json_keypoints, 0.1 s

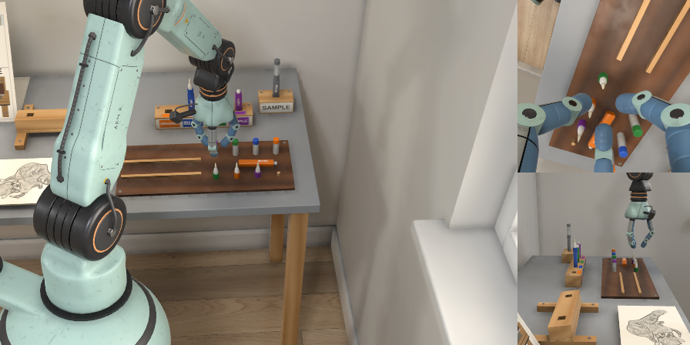R 408 -30 913, 0 1 -100, 93 37 0, 27, tips 0 -21 147, 19 11 146, -19 11 146. Base. Camera -658 -606 2015, 65 29 -70, 41 -91 1
{"arm": {"points": [408.0, -30.8, 1033.4, 385.8, -38.8, 913.4, 429.7, -21.6, 913.4], "thumb": [0.0, -21.4, 147.0], "index": [18.8, 10.9, 146.1], "middle": [-18.7, 10.8, 146.2]}, "base": [0.0, 0.0, 0.000]}

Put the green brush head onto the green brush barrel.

{"arm": {"points": [407.8, -30.9, 1003.3, 386.7, -41.4, 883.3, 428.2, -19.1, 883.3], "thumb": [0.0, -21.3, 147.0], "index": [18.9, 11.0, 146.1], "middle": [-19.3, 10.0, 146.2]}}
